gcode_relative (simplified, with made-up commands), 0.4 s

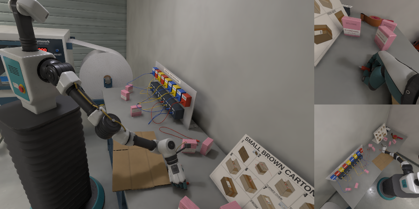R 158 -842 -5, 25 -36 -90, -82 -58 0, 0, tips 18 36 105, 19 57 107, 7 44 65, -10 41 58, -21 39 54. Base. Camera -458 -947 764, 79 40 -47, 50 -86 9

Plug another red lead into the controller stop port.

G91 G1 X-2.8 Y0.0 Z17.3 A-0.1 B5.5 C-3.4 S0.6
